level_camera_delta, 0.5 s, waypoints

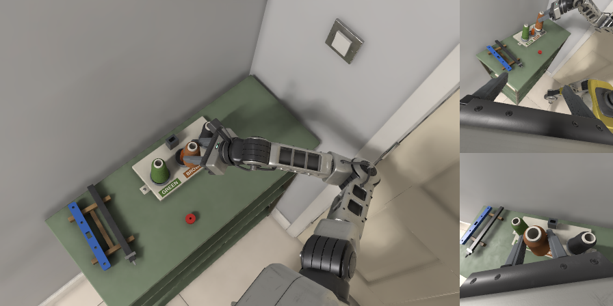R 2 1024 457, -70 66 27, 36 0 93, 41. L -152 902 -19, 29 62 73, 94 -4 -34, 110. Camera 1179, 9 91 41, 100 -10 0

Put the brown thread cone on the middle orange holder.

R475490540501531501491 L499500501
